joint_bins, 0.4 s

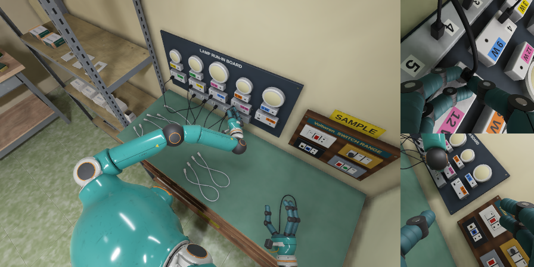R joints 50 130 -87 131 68 66 44, 381 -367 259, 80 60 7, 26 -46 85, 79, tips 0 -48 146, 12 47 147, -12 48 147. L joints 122 2 -124 47 52 -90 -24, 710 29 210, 78 62 -10, -30 51 81, 0, tips 0 8 144, 12 -14 147, -12 0 142. Torso joints 435. Base. Camera 104 -300 1024, 40 38 -83, 61 -79 -7

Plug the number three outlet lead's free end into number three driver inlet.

128 128 128 128 128 128 128 161 128 128 128 128 128 128 128 128 128 126 127 128 121 127 131 125 0 128 128 128 128 128 128 128 128 128 128 128 128 128
